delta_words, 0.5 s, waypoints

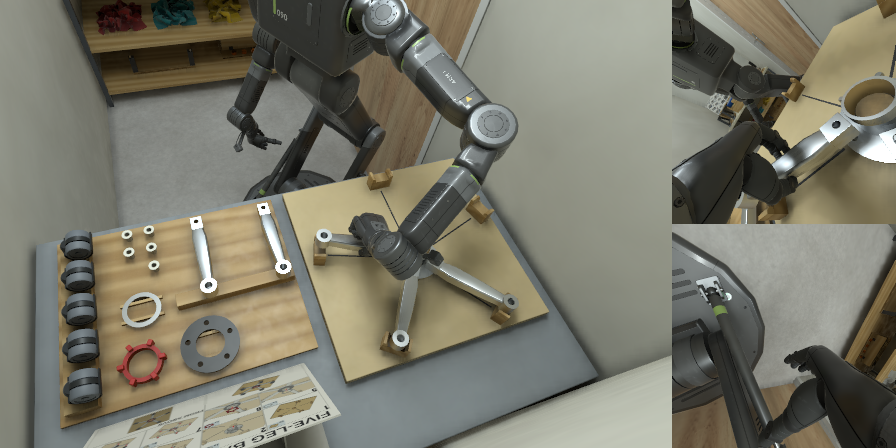R -121 1288 1192, 83 54 14, -54 72 43, 96, tips 15 -12 123, 21 106 124, 4 106 125, -12 107 122, -28 104 102. L 158 864 509, -25 96 13, 1 13 -99, 28, tips 15 -25 124, 24 -68 125, 5 -68 126, -10 -43 56, -22 -41 51. Base. Camera 1776, 9 84 54, 99 -11 0

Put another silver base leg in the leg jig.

R right 0 tipaway 0t500500500i500500500m500500500r500500500l500500500 L left 1 down 13 away 1 tipright 2 close 14t502475492i498513496m500514495r500500500l500500500 B500500500
